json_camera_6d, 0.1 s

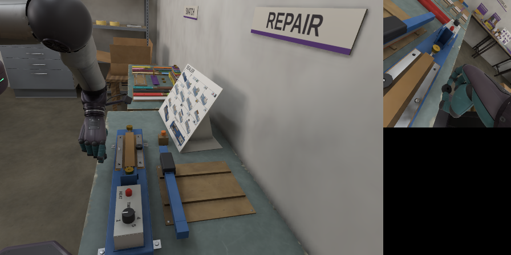R -289 101 739, -8 89 46, 24 46 -85, 10, tips 18 29 106, 18 63 108, 6 45 62, -10 42 56, -22 42 51. Base. Camera 511, 8 -89 -45
{"arm": {"position": [-0.289, 0.101, 0.739], "rotation": [0.968, -0.040, 0.249, 0.239, 0.461, -0.855], "gripper": 0.010, "thumb": [0.018, 0.029, 0.106], "index": [0.018, 0.063, 0.108], "middle": [0.006, 0.045, 0.062], "ring": [-0.010, 0.042, 0.056], "little": [-0.022, 0.042, 0.051]}, "base": [0.000, 0.000, 0.000]}

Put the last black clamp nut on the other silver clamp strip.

{"arm": {"position": [-0.280, 0.067, 0.730], "rotation": [0.873, -0.157, 0.462, 0.481, 0.435, -0.761], "gripper": 0.000, "thumb": [0.018, 0.033, 0.104], "index": [0.019, 0.055, 0.104], "middle": [0.007, 0.045, 0.062], "ring": [-0.011, 0.043, 0.056], "little": [-0.021, 0.041, 0.051]}, "base": [0.000, 0.000, 0.000]}
